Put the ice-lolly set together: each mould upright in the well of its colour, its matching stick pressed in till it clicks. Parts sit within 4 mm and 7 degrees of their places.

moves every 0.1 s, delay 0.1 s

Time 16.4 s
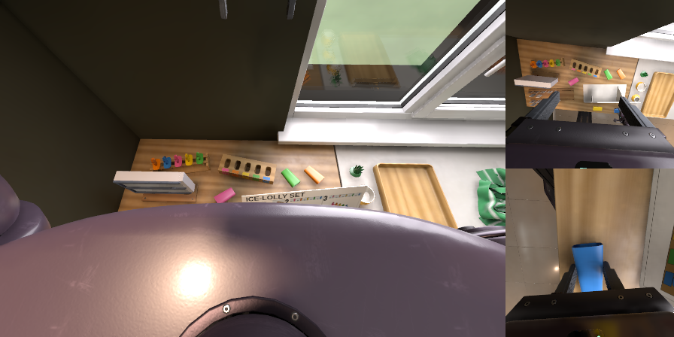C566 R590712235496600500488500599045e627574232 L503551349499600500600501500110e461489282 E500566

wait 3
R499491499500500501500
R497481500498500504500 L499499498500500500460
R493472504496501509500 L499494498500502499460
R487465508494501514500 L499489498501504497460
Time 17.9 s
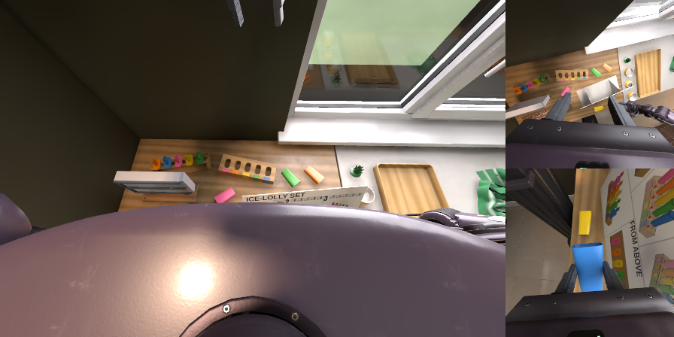C566 R574670250454587482489514598045e632541241 L504554346523597503591480464068e434491286 E500566

R474456529497502512500 L500523490505514490500
R473458530497502511500 L500525489506514490500
R472460532498502511500 L500528488506514489500e469521504
R472462534498502511500 L500531487506514489500
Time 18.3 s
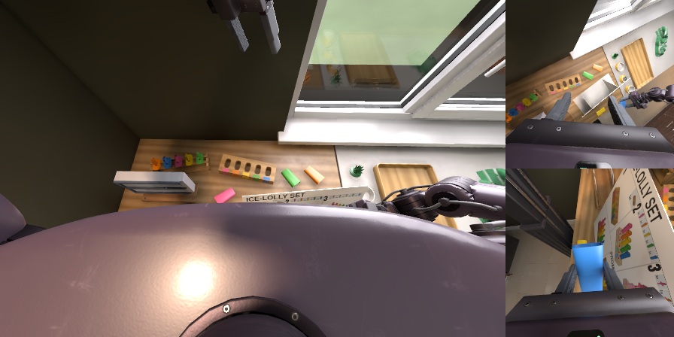C566 R563651263439577480489517598045e631534241 L505565342538592504577470444068e418499289 E500566

R470465536499502510500 L500533487507514490500
R469468538499502510500 L500536486508514491500
R469473540499502510500 L501538485508513491500
R468477542500502510500 L502540485508513490500e483524503
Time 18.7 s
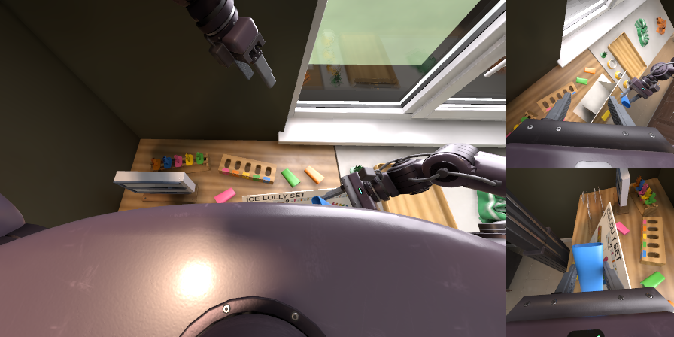C566 R551635279428566480490518598045e632541241 L506580337552585503558467426068e406510290 E500566

R467483543500502510500 L502543485509513491500
R467490544500501509500 L502544484510513492500
R467498545501501509500 L503546484510513492500
R467504544502502508500 L504547484511513493500e498527510
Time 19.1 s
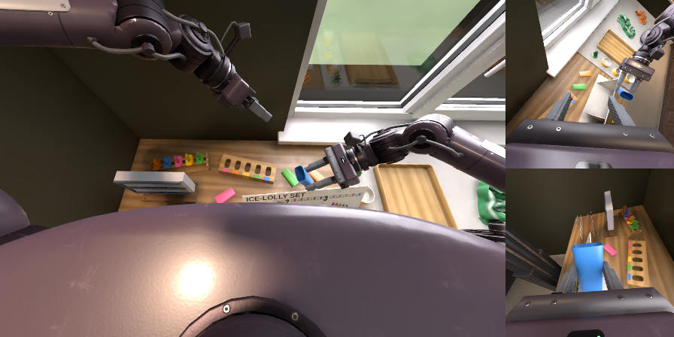C566 R537628298418555482489517598045e629567247 L508598331564577502537472412068e400521292 E500566

R469512542502502507500 L505545485511513494500e501527511
R472518538503501507500 L507541486511512494500
R479518529503501506500 L508531490509509496500e504527510
R487513518503501505500 L508519494507506498500e503522507
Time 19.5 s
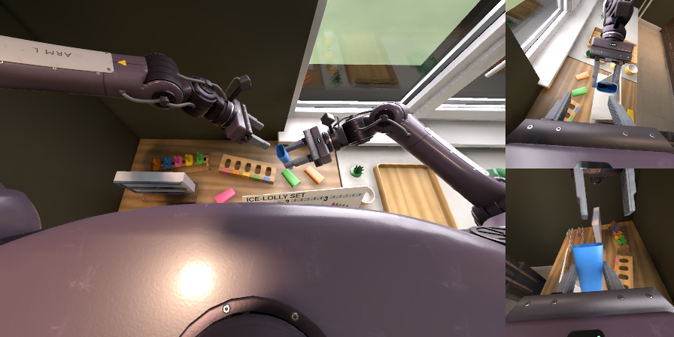C566 R524633317412545484489513599045e618586261 L511618324571570501517484403068e400533296 E500566

R495507508 L505508496504503499500
R499502501
L500499498
hold
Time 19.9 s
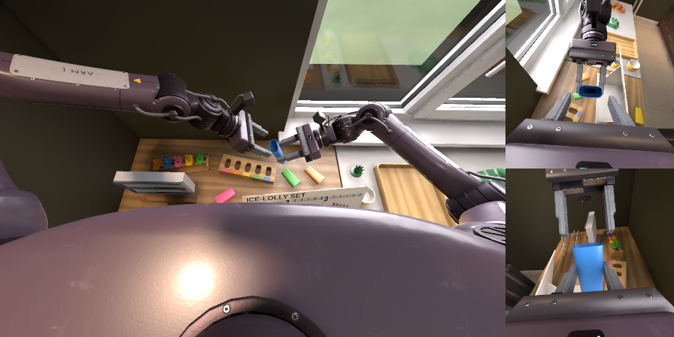C566 R520637322410541486489510599045e614590265 L513623323573568501511490401068e400538297 E500566

hold
hold
L499499499
R500499499
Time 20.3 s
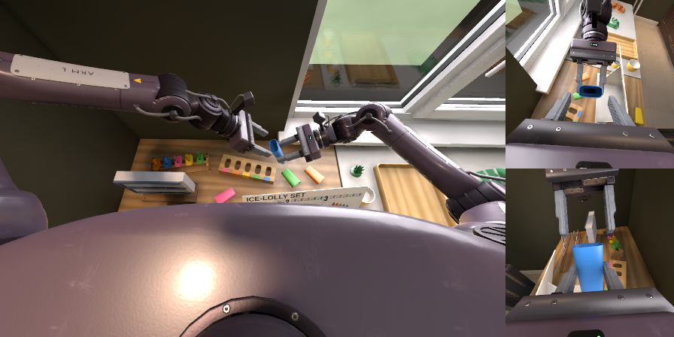C566 R521637322410541486489510599045e614590265 L513624323573569501511490401068e400538297 E500566

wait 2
L499499499
hold
L502502499
L508507499
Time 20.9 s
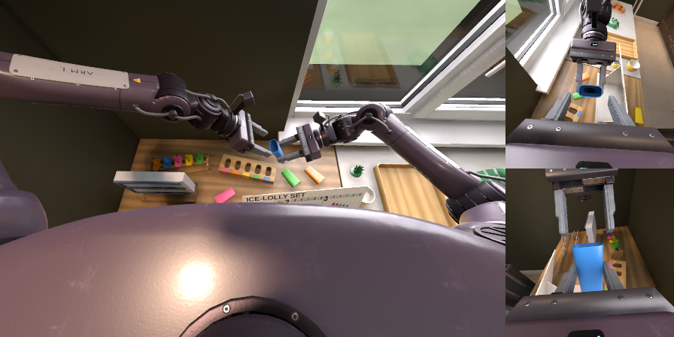C566 R521637322410541486489510599045e614590265 L513624323573569501511490401068e400538297 E500566

L513511499
L515513499
L514512499500500500460
L511510498500500500460
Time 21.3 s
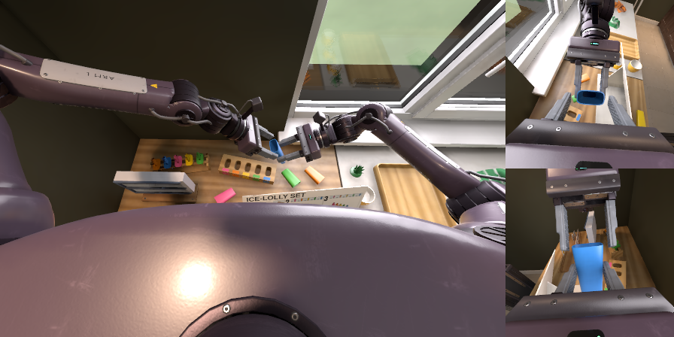C566 R521637322410541486489510599045e614590265 L519629323573569501511490401068e405542301 E500566

L506506499500500499460
L501501499500500499460
L499499499500500500460
R499499498 L499499499500500500490
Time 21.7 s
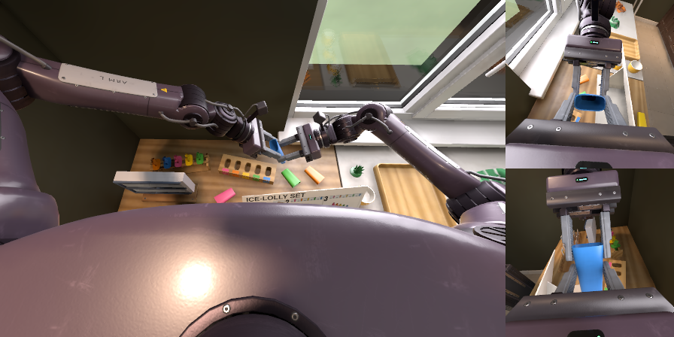C566 R521637322410541486489510599045e614590265 L521631323573568500510489401049e408544303 E500566

L499500499500500500490
L499500499500500500490
hold
hold
L499499499
hold
hold
R499499498500500500519
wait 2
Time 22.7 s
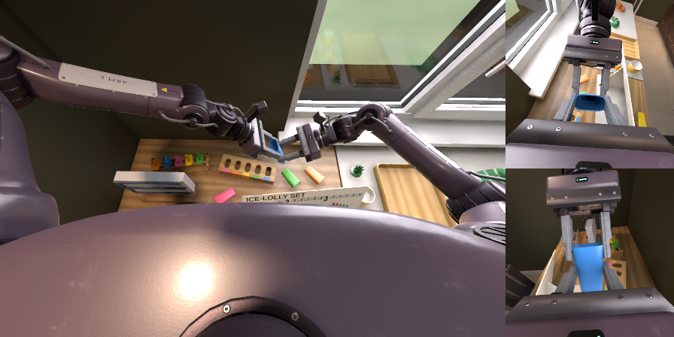C566 R521637322410541486490510599045e614590265 L521631323573568500510489401049e408544303 E500566

hold
hold
hold
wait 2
R505497500
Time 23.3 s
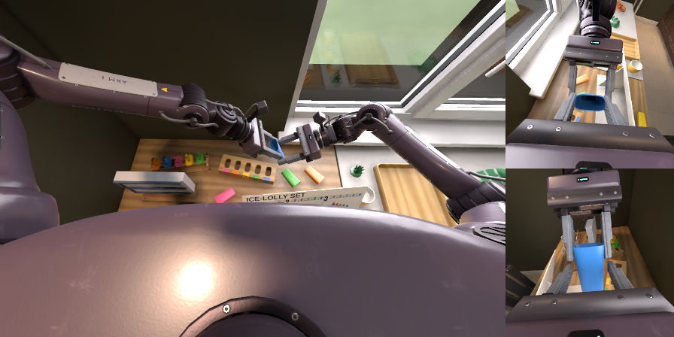C566 R521637322410541486489510599064e614590265 L521631323573568500510489401049e408544303 E500566

R514493501
R522486496500499500500 L499503500501501501500
R526478486499498499500 L498510502503502503500
R520477472499496498500 L498522505505504506500e517501509
